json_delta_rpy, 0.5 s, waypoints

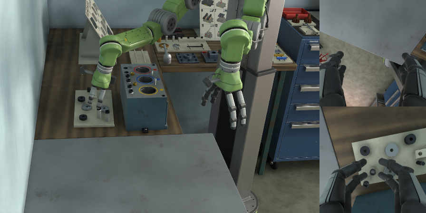R 600 -70 83, 20 -14 -97, -55 -83 1, 26, tips 18 -21 147, 18 21 146, -18 21 147, -18 -21 147. L 418 481 291, 0 0 -100, 0 -100 0, 126, tips 18 74 147, 18 -74 147, -18 -74 147, -18 74 147. Base. Camera 1255 1392 1017, -47 -72 -51, -85 52 6

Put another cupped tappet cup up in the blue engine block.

{"right": {"position": {"x": 1.1, "y": 0.8, "z": -24.2}, "rotation": {"roll": 0.2, "pitch": -0.5, "yaw": 0.1}, "thumb": {"thumb_x": 0.0, "thumb_y": -0.8, "thumb_z": 0.0}, "index": {"index_x": 0.0, "index_y": -0.1, "index_z": 0.1}, "middle": {"middle_x": 0.0, "middle_y": 0.4, "middle_z": 0.0}, "ring": {"ring_x": 0.0, "ring_y": -0.1, "ring_z": 0.0}}, "left": {"position": {"x": -0.5, "y": -0.2, "z": 0.2}}, "base": {"forward": 0.1, "left": 0.0, "turn_left": 0.0}}
